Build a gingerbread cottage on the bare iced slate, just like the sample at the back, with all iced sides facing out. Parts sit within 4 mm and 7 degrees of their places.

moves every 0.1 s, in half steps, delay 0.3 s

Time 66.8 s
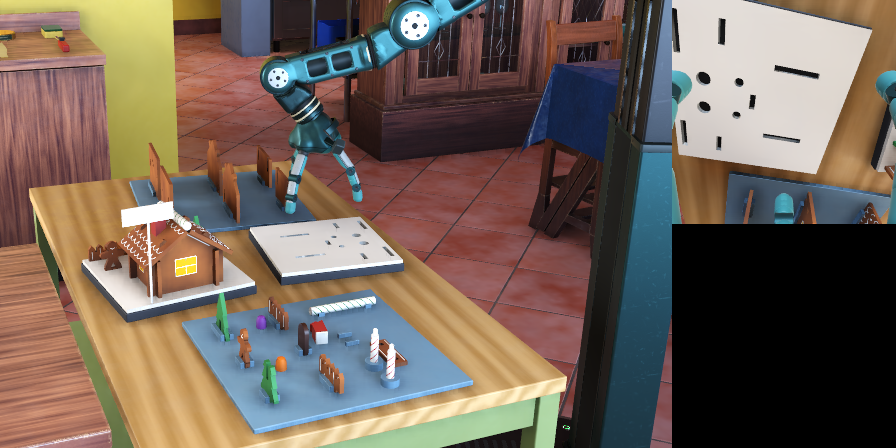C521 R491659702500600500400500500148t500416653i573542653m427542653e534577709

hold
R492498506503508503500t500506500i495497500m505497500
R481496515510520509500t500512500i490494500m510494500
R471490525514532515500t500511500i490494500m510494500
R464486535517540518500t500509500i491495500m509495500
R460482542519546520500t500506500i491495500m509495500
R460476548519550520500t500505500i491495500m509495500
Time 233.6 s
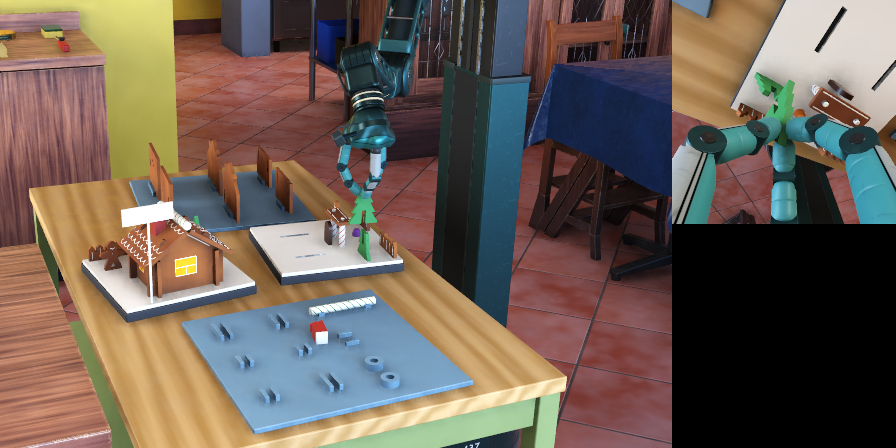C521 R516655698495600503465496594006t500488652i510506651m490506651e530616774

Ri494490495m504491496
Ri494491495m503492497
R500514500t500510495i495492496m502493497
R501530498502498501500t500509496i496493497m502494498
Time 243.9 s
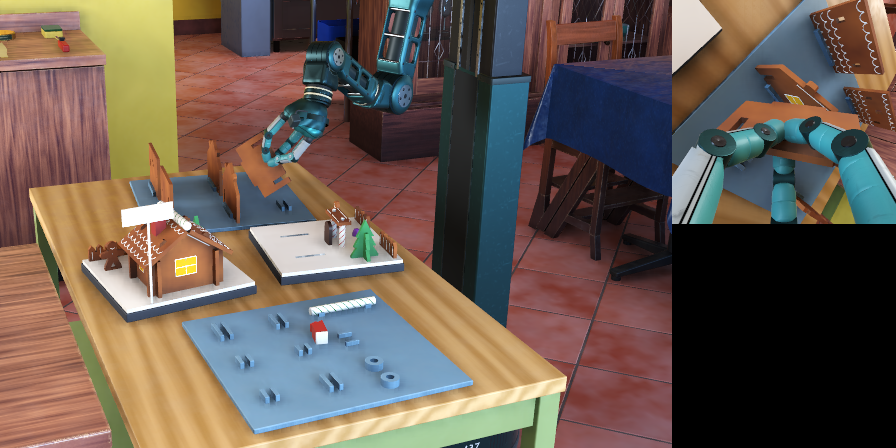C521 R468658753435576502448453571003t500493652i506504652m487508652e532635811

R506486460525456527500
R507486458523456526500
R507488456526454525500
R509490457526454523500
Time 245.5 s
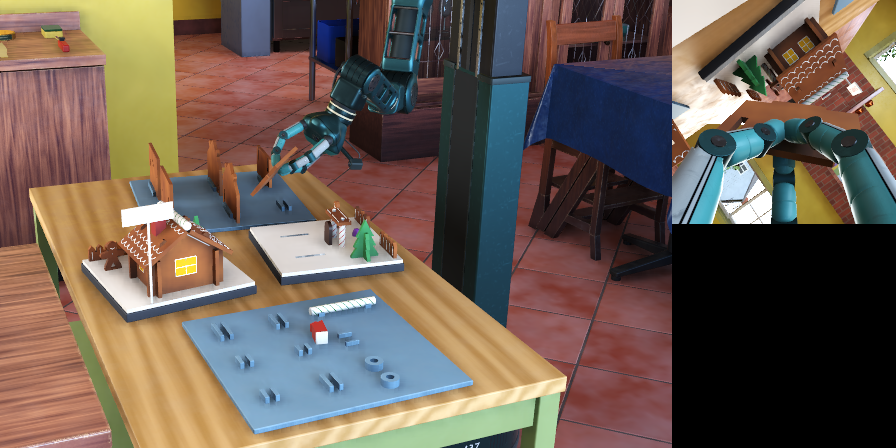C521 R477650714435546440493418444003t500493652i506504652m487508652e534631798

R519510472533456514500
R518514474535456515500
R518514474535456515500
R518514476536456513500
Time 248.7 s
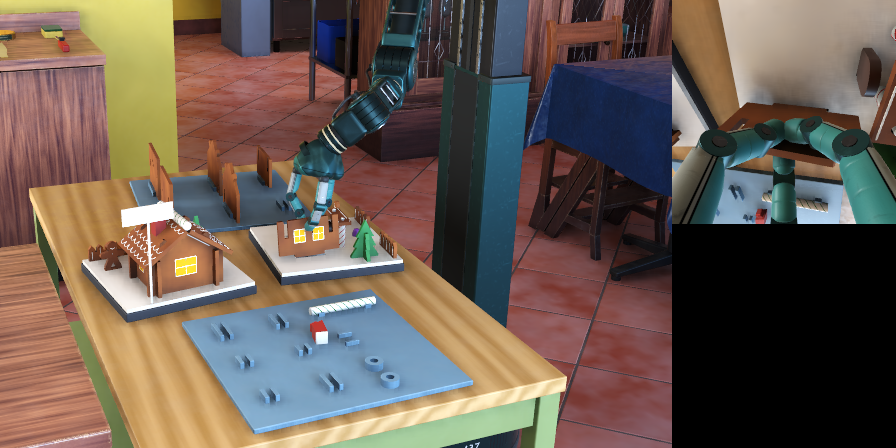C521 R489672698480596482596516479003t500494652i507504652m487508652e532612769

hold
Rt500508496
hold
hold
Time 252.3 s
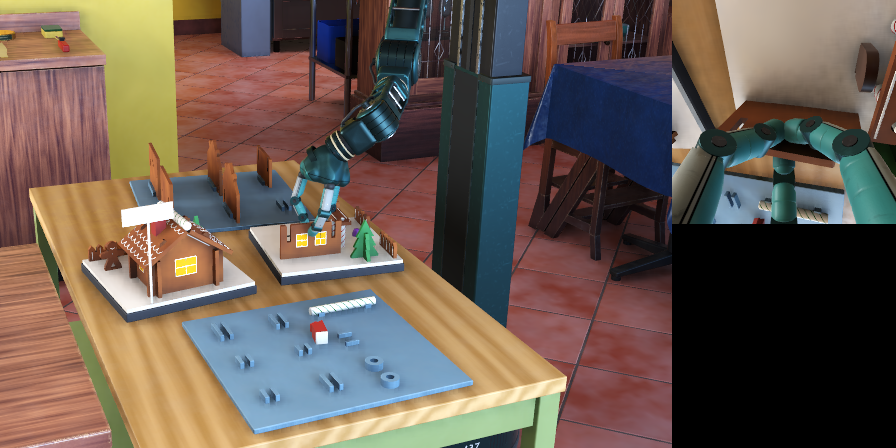C521 R490674697476596485595520478003t500493652i507504652m486508652e533608765

Rt500498500m498501500
Rt500497500i502501500m498501500
Rt500488500i508505500m493504500
hold
Rt500492500m496502500
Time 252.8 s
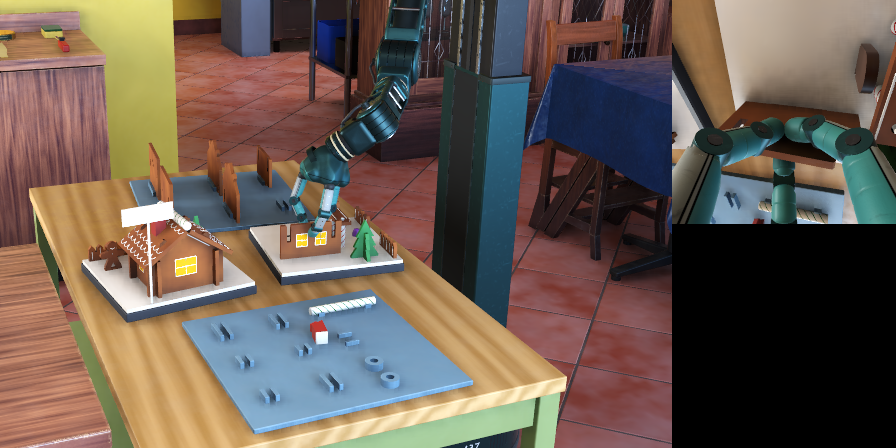C521 R490674697476596485596520478009t500491653i509505652m484509653e533608765

Ri504502501m501500500
Rm503498500
Rm504498500
hold
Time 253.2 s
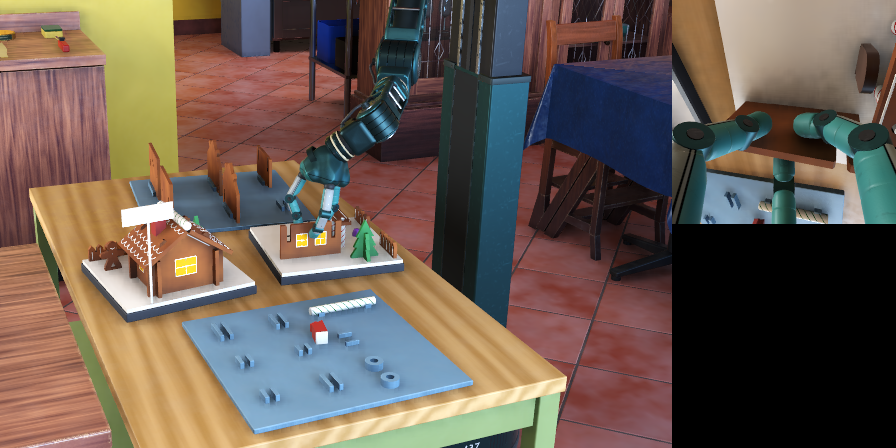C521 R490674697476596485595520478026t500480653i516509652m478512653e533608765

hold
R506480502t500499500i501501500m500500499
R508460507m499500500
R506456523505506497500
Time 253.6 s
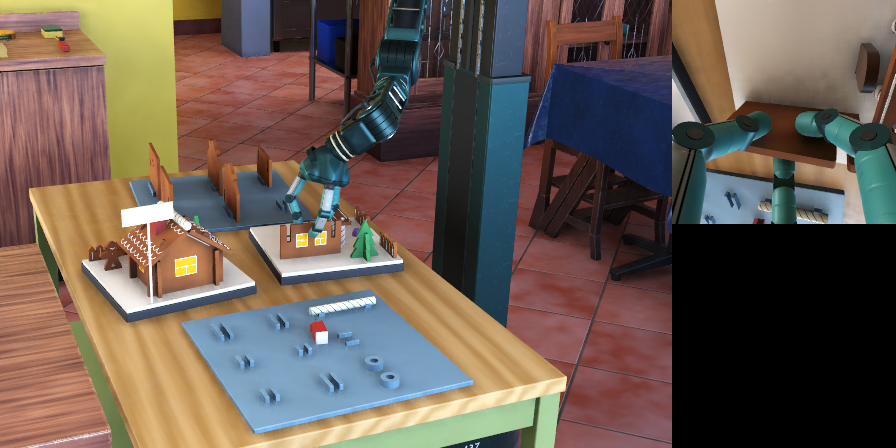C521 R490674697476596485595520478024t500480653i517510653m482510653e533608765

R498458539507510496500
R487466563507514496500
R479474583510516495500
R473482594510516495500
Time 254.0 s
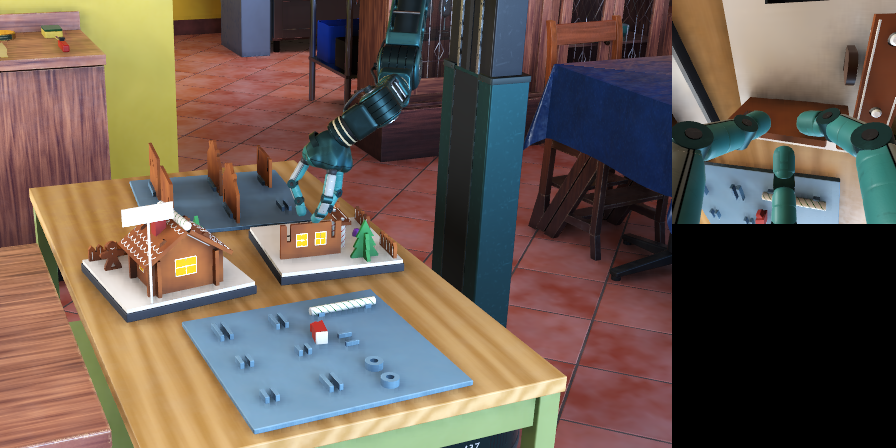C521 R491666700477597488595520476026t500479653i518510653m482511652e534611767

R470486597510514495500
R469490599510514495500
R470494597507514496500
R468498597507512496500
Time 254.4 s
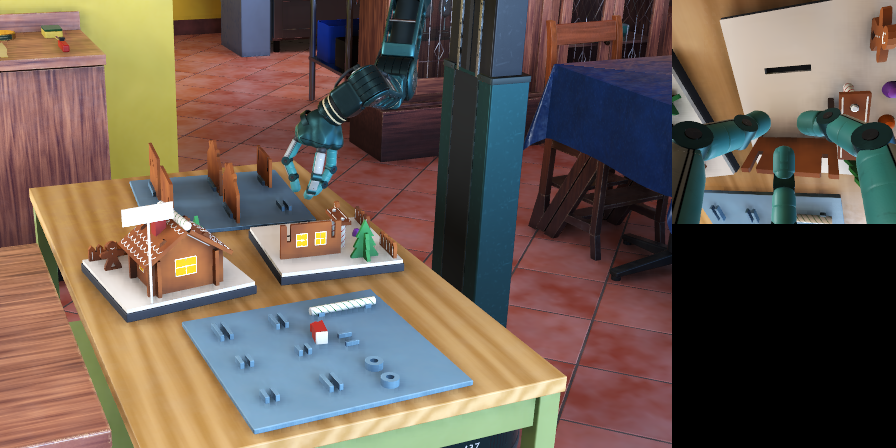C521 R487661719480598496593518467026t500479653i518511653m482511653e532619776

R468498597509510497500
R468500597509512497500
R469502595507512498500
R471502596507512498500
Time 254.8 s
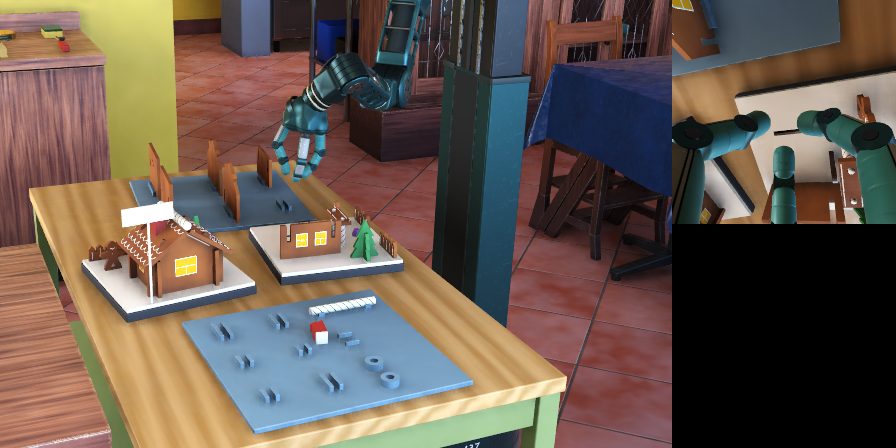C521 R480660741483599503590517459026t500479653i518511653m482511653e530626788

R471504596507510496500
R469506595507510496500
R467506594507512496500
R469506595509512497500
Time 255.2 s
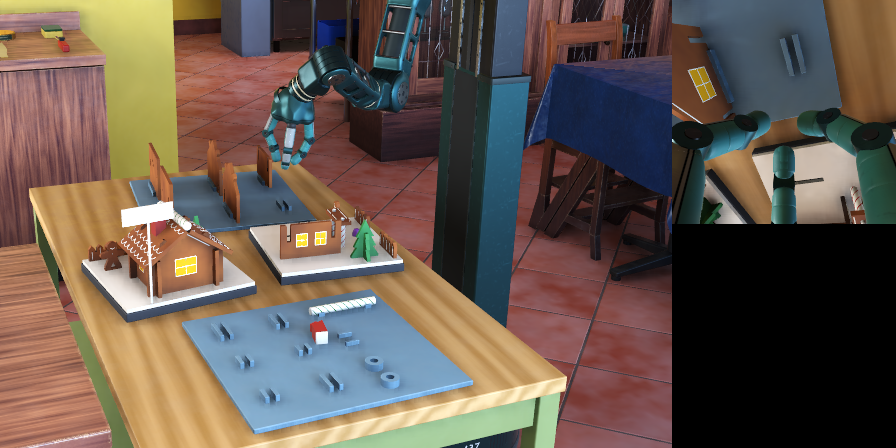C521 R474660762486599509586517452026t500479653i518511653m482511653e529631799

R469508595509512497500
R469510595509512497500
R469512595509514497500
R470514591509514497500
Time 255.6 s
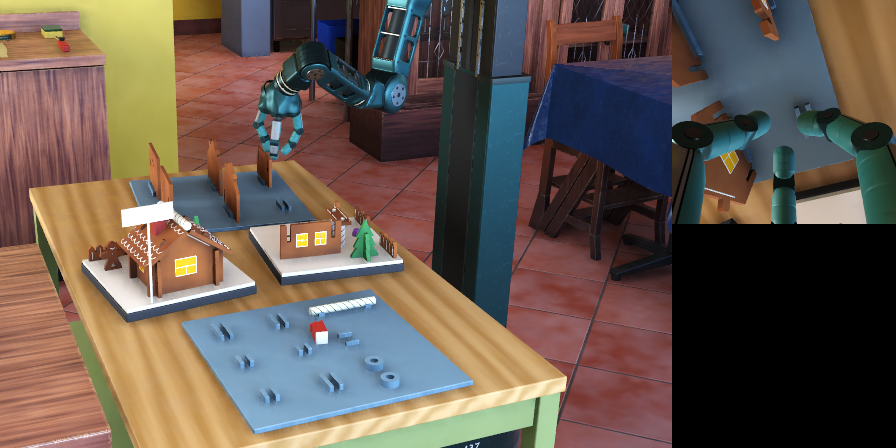C521 R467661783491598516583516446026t500479653i518511653m482511653e528634808

R472516584509514497500
R479514562509514497500
R487510542507512498500
R494506521504506499500
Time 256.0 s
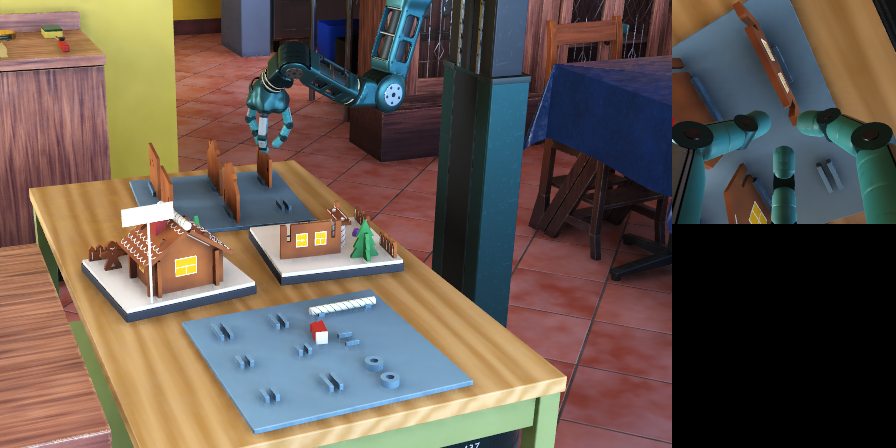C521 R461664804496597522577517439026t500479653i518511653m482511653e527635815

R498502506
hold
hold
R498514501
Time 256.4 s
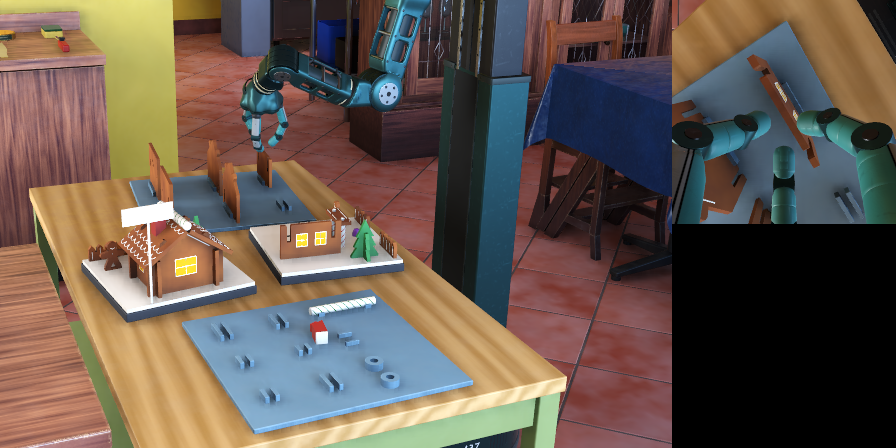C521 R458666812500596526573518434026t500479653i518511653m482511653e526635817

R496528505
R498534508
R498534508500498500500
R498530508
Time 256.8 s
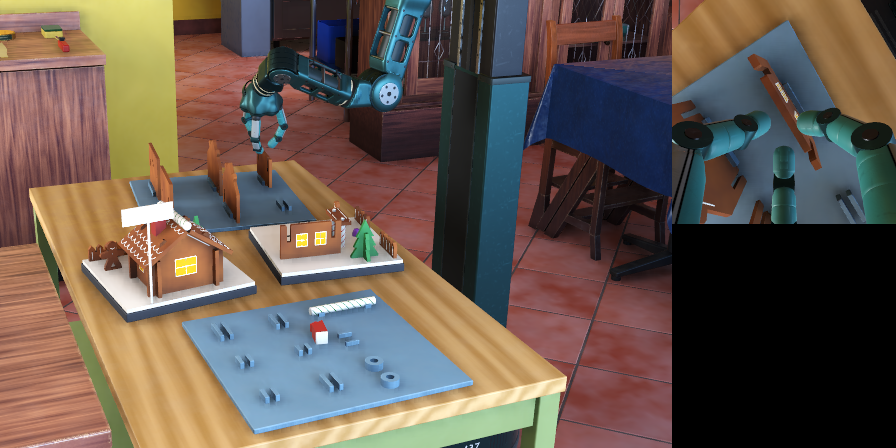C521 R458668813500596527573519434026t500479653i518511653m482511653e526635817

R498524506
R499514502
hold
hold
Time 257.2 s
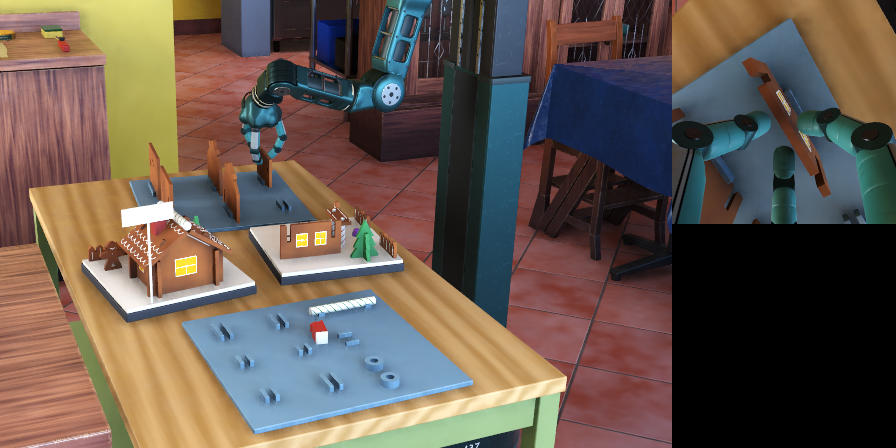C521 R457675814500596527574518435026t500479653i518511653m482511653e527635819

hold
Rt500506500i495497500m505497500
hold
Rt500506500
Rt500506500i495497500m505497500
Rt500505500i495497500m505497500
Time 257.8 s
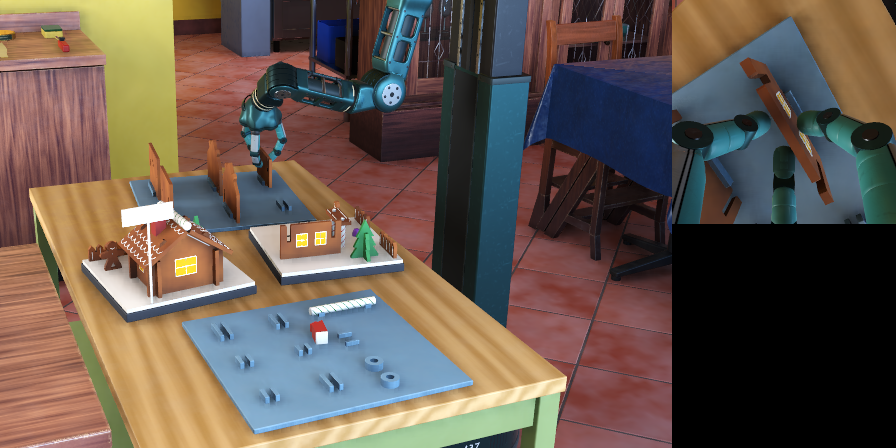C521 R457676814499596527574518435024t500480653i518510653m482510653e528636819

Rt500506500i497499500m505497500
Rt500506499i500500499m505497499
Rt500507499m501500499
Rt500503498i494497497m503498498
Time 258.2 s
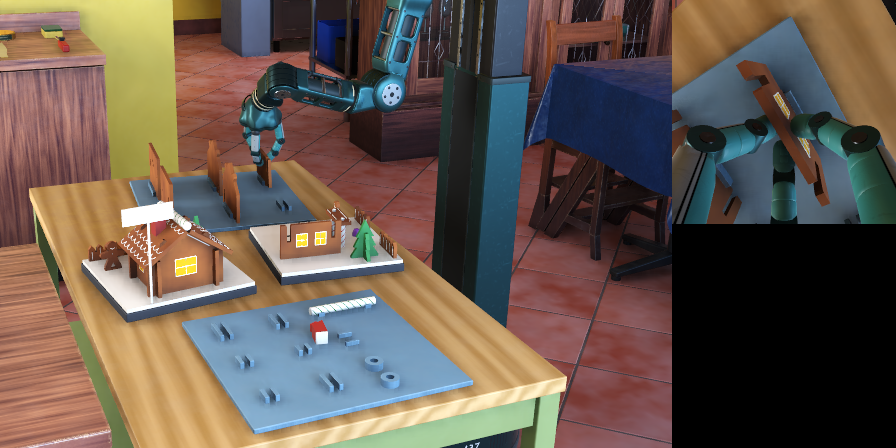C521 R457676814499596527574518435011t500487653i513507653m488507653e528636819

Rt500506497i488493495m508496496
Rt500509495i483490492m513493493
Rt500511494i482490491m513492492
R500488500i483490490
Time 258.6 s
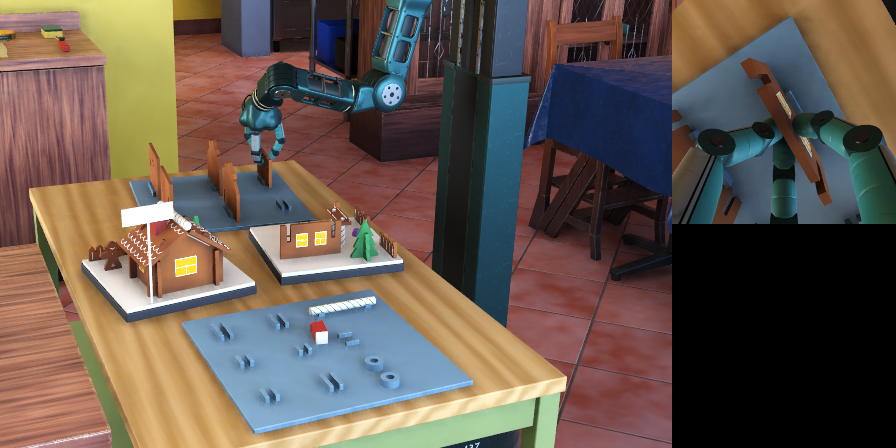C521 R457676814499596527574518435007t500492653i514508653m491505652e528636819

R501470498
R505464478500494500500
R514472448502482501500
R522480421502470499500
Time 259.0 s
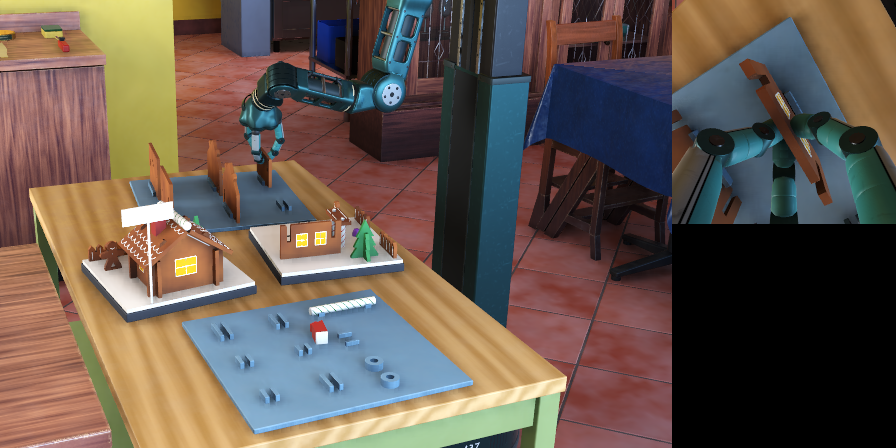C521 R457676814499596527574518435003t500493652i513507654m493504651e528636819

R528486404501458498500
R530488396498450499500
R532490397498446499500
R531494399501444498500
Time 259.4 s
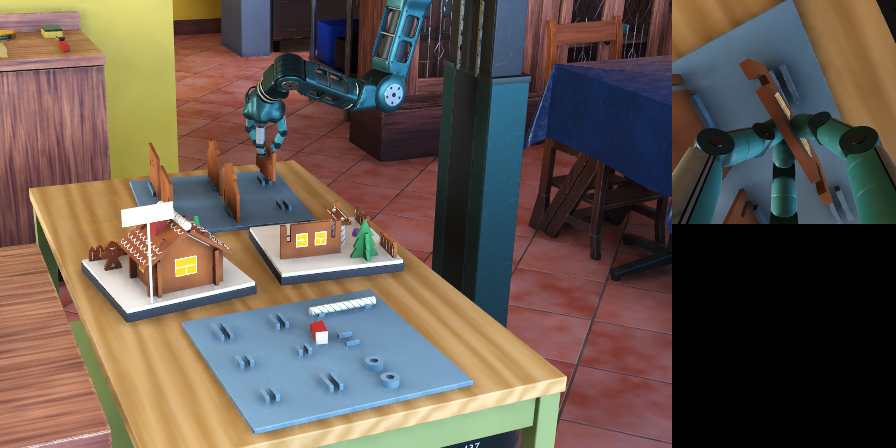C521 R460669804496596527581519445003t500493652i513507654m493504651e528635816

R530494396501442498500
R528496396498442499500
R528498396498442499500
R530498396498442499500
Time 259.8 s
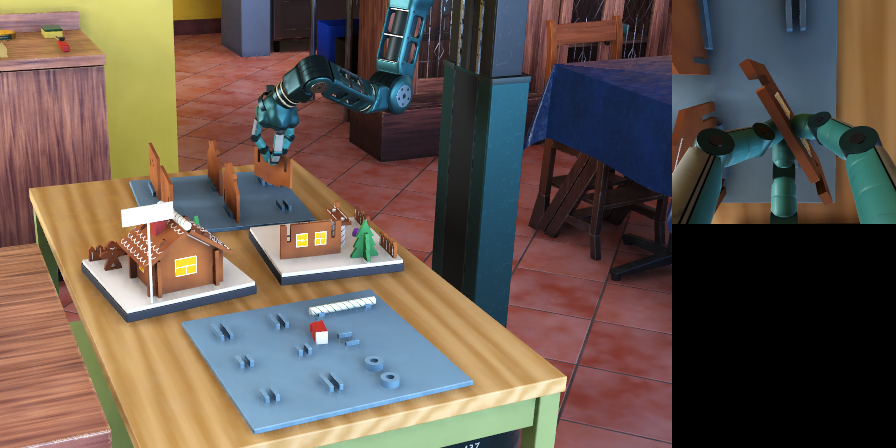C521 R466667781486596524596519482003t500493652i513507654m493504651e532635812

R530498396498442499500
R527500398499444498500
R527502398499446498500
R527504398498448499500
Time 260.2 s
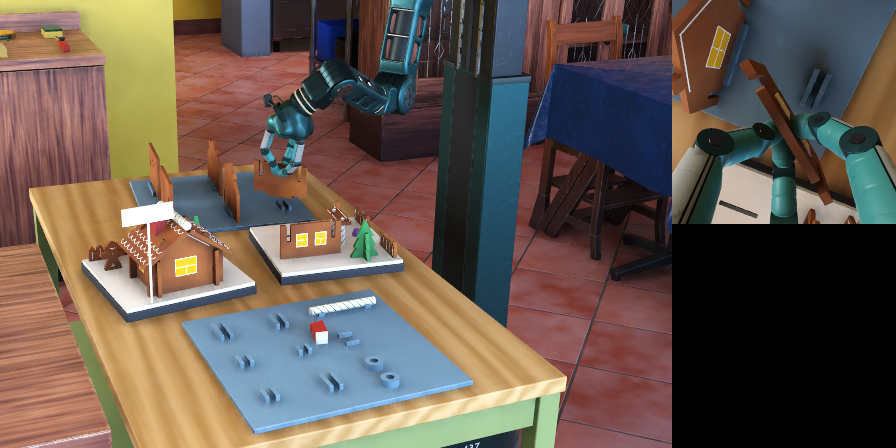C521 R472666758477596516595518525003t500493652i513507654m493504651e534634807

R527508399498452499500
R522510415496462499500
R515510438496476499500
R509508463498488499500
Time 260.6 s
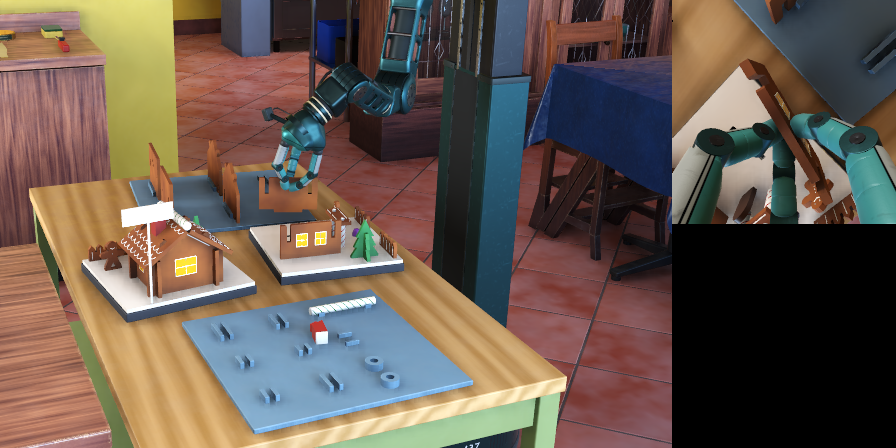C521 R479667735473596507577518561003t500493652i513507654m493504651e533632800

hold
hold
hold
hold
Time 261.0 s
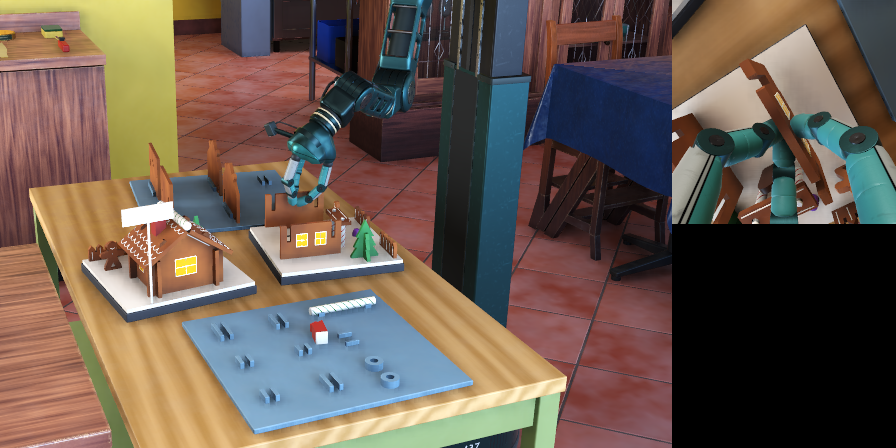C521 R482669720473596500564518575003t500493652i513507654m493504651e533630794

R498504508492500500500
R498510512483500501500t500508495i484491491m511494493
R498512512479500502500i485491492m510494494
R500512508481500500500t500508496
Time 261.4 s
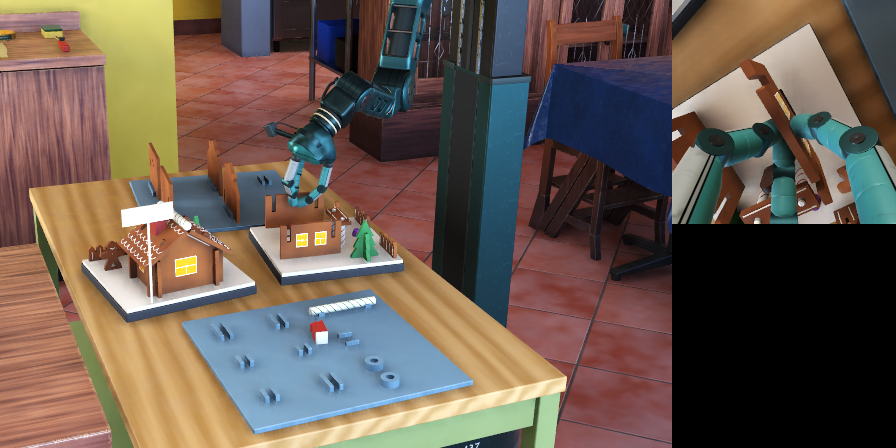C521 R482669720473596500564518575003t500493652i513507654m493504651e533630794

R501510504489500501500i486492492m509495494
R499508502t500507496
R498506501
Rm509495495
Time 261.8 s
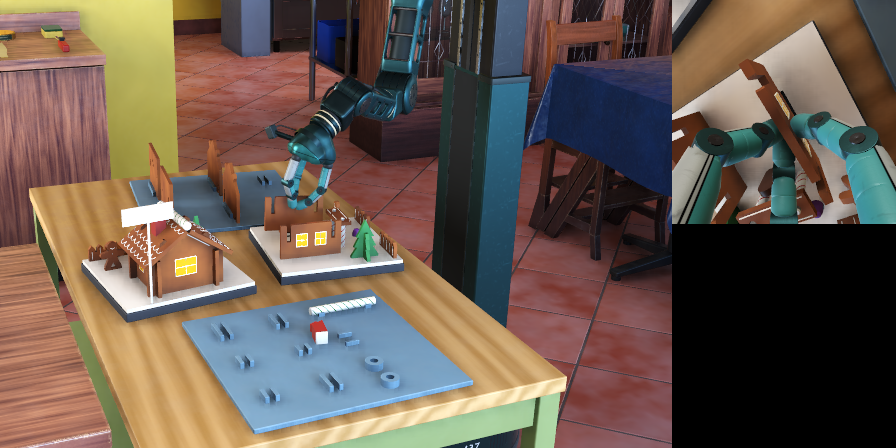C521 R482671722472595487563528572004t500492652i513507654m493504651e535633802

R499502504
R500502506
R504502501506500500500
R506502494513500500500
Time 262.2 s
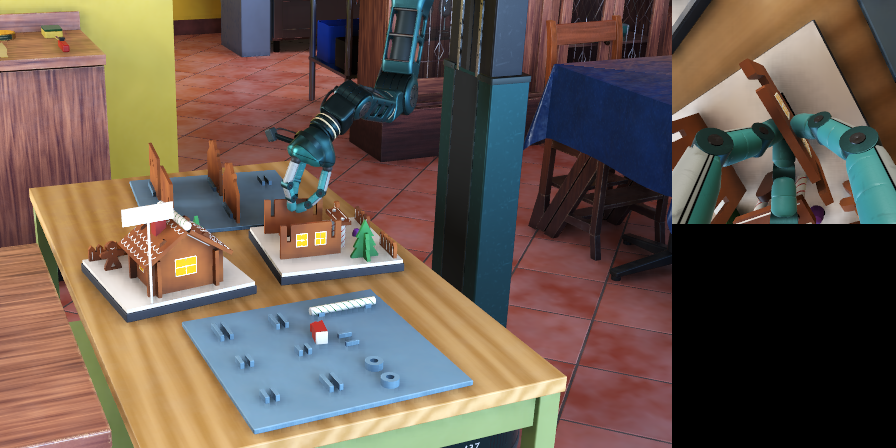C521 R482672722472595485563530571004t500492652i513507654m493504651e535634803

R504504487520500498500
R499506483524500497500
R498504487518500497500
R498504493
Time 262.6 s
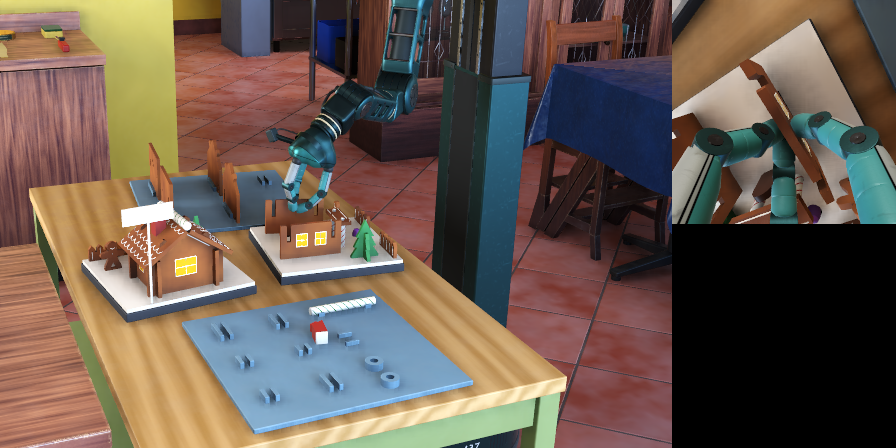C521 R482673722472595490563527573004t500492652i513508654m493504651e535633802

hold
hold
hold
hold
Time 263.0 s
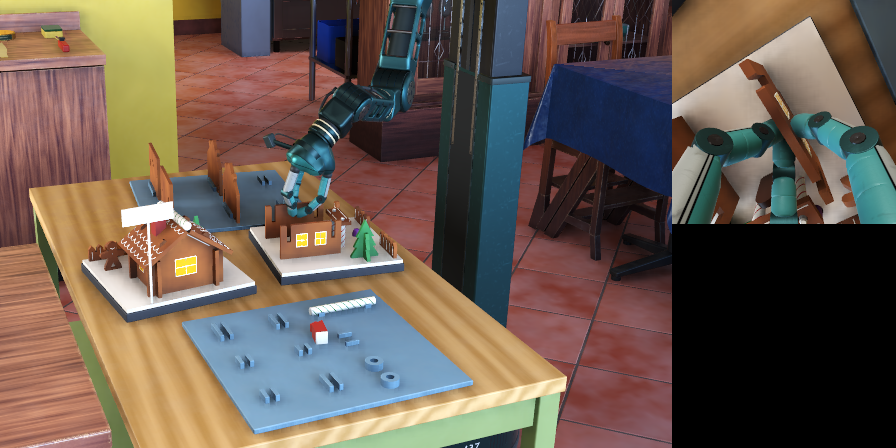C521 R482674720474597501564516575004t500492652i513507654m493504651e532629794

Ri486492493m508495495
Rt500502498i491495495m504498497
Rt500494500i499499498m496503500
Rt500488501i504502499m490506501
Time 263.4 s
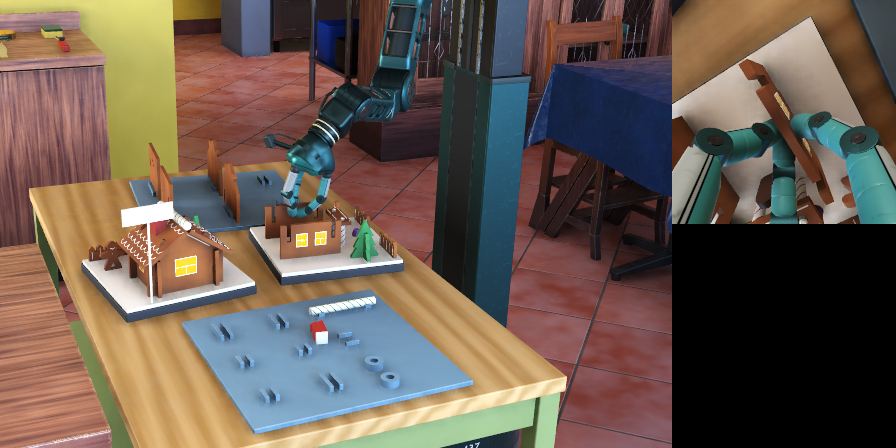C521 R482674720474597501564516575004t500492652i513507653m493504651e532630794

Rt500488501i505503499m489506501
Rt500490501m490506501
Rt500497500m496503501
Ri501500500
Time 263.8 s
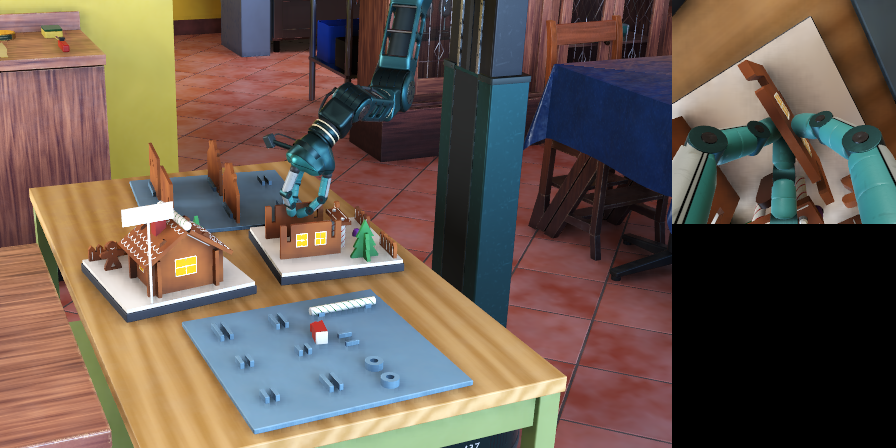C521 R482674720474597501564516575010t500487652i514508653m490506651e532630794

Rm501500500
Rt500501500
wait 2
R506480502t500499500m499500500
R508458507
R504448516500502500500
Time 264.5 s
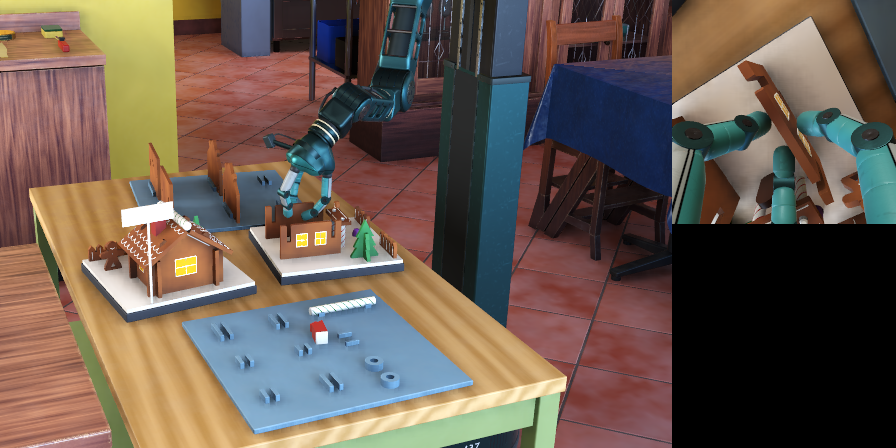C521 R482674720474597501564516575025t500480652i518510652m482510652e532630794

R492444525501506498500
R471444541501512490500
R447450557501522484500
R432462565500528479500
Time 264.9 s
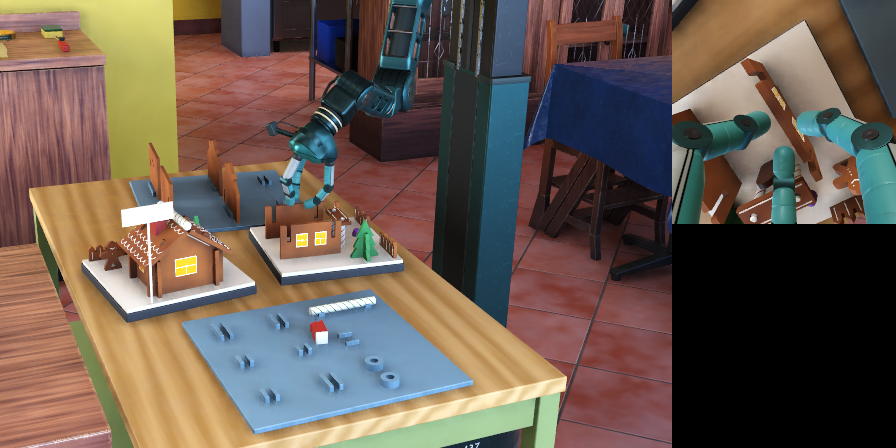C521 R483667722474597501564517575026t500479652i518510652m481511652e533630794

R427472567499532477500
R426482571497536476500
R427488574497538476500
R428492576496538474500
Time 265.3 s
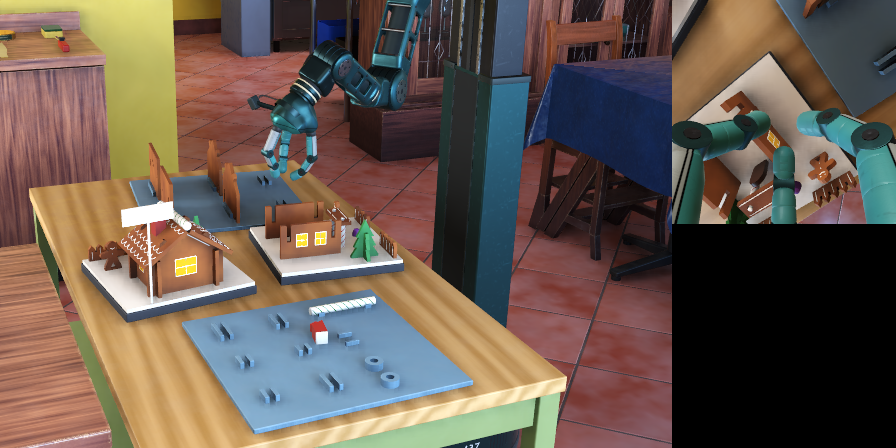C521 R474656733485599503576510564026t500479652i518510652m481511652e526628795

R430494579494538473500
R433496582493540475500
R437496583491540474500
R438496586491542476500
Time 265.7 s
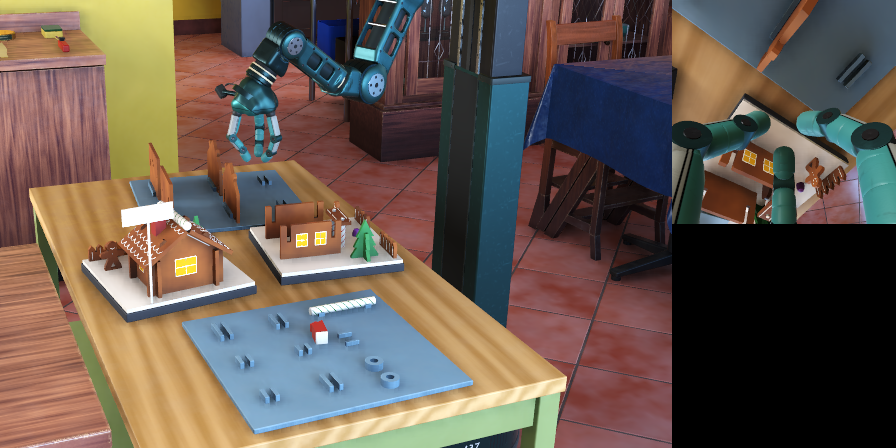C521 R458653749505600501591495540026t500479652i518510652m481511652e513625797

R441496589489542476500
R447496590487542475500
R450496594486542477500
R454498595486542479500
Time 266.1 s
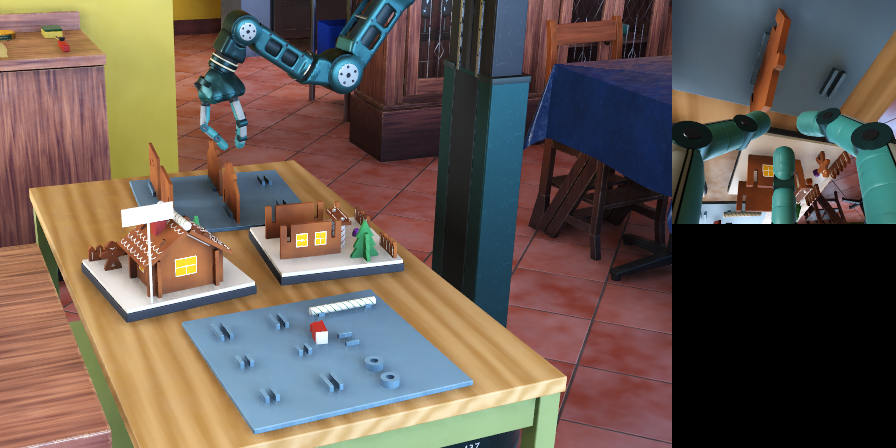C521 R445652768524597490597478512026t500479652i518510652m481511652e501621804

R460498596484542478500
R465500600482542478500
R469504601481542480500
R475514595481542481500
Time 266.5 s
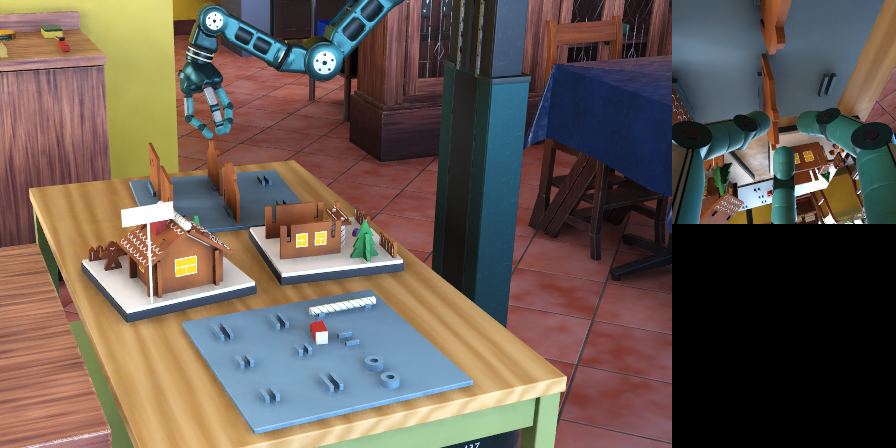C521 R434652788534589470590460485026t500479652i518510652m481511652e490616816

R480524584480538483500
R490532553486526490500
R496532520493514496500
R498522501
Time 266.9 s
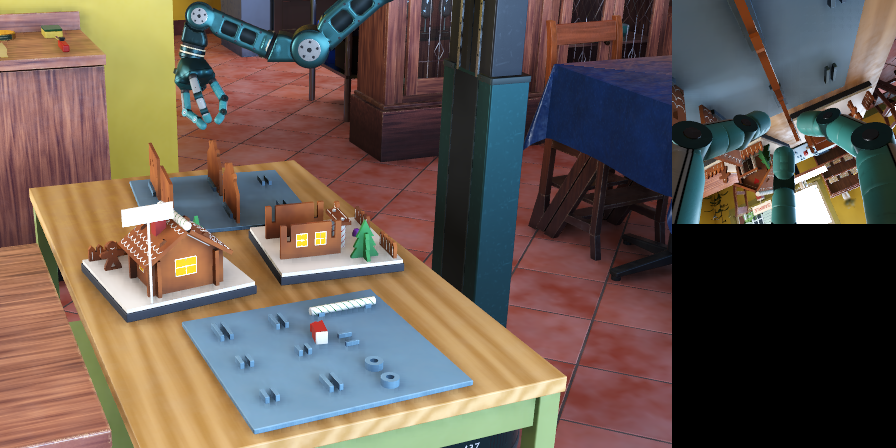C521 R427653809534577446574442465026t500479652i518510652m481511652e485613831

hold
R501500498502500501500
hold
hold
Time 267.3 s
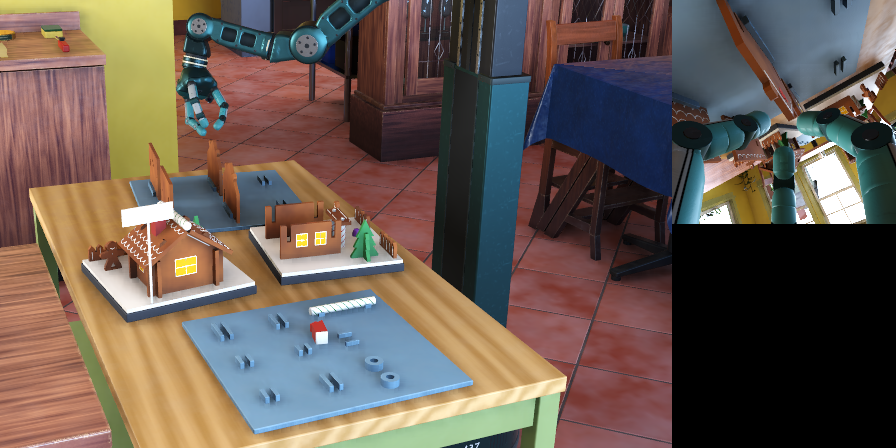C521 R425659816530570435566435461026t500479652i518510652m481511652e485612837

R504514489
R510526476
R512532468
R509530469
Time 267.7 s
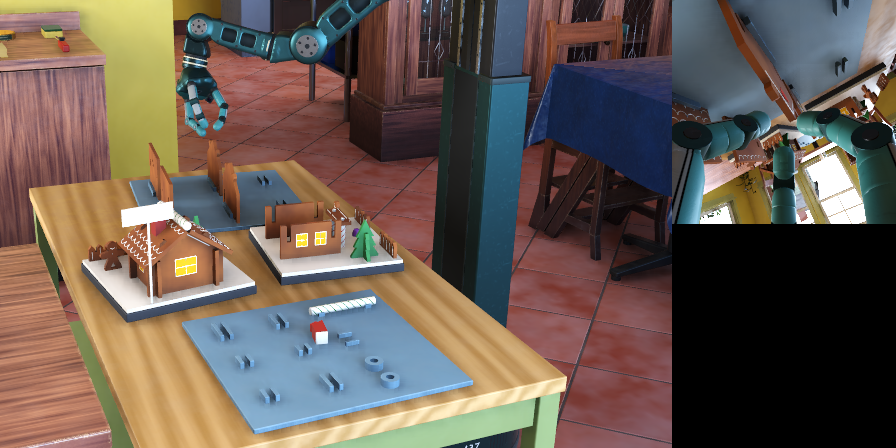C521 R425659815530571436566436461026t500479652i518510652m481511652e485612837

R510528474
R508524480
R504512487
hold
